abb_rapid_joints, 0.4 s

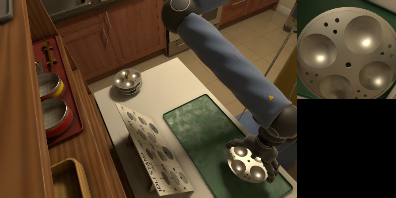R joints 76 18 -109 104 -71 -19 81, 601 29 91, 1 0 -100, -7 100 0, 152, tips 0 -91 173, 15 95 174, -15 95 174. Torso joints 891. Camera 1028 28 912, -33 -52 -79, -76 64 -11
MoveAbsJ [76.2,17.6,-108.9,103.7,-70.7,-19.0,81.3], vmax, fine, tool0;
g_MoveTo 152.3;
Set_thumb [0.0,-91.1,173.3];
Set_index [15.2,94.6,174.1];
Set_middle [-15.2,94.5,173.6];
Set_torso [891.4];

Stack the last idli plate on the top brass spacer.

MoveAbsJ [77.6,28.2,-109.1,108.7,-70.1,-19.0,81.8], vmax, fine, tool0;
g_MoveTo 148.2;
Set_thumb [0.0,-81.8,176.1];
Set_index [15.2,86.8,176.9];
Set_middle [-15.2,86.5,176.7];
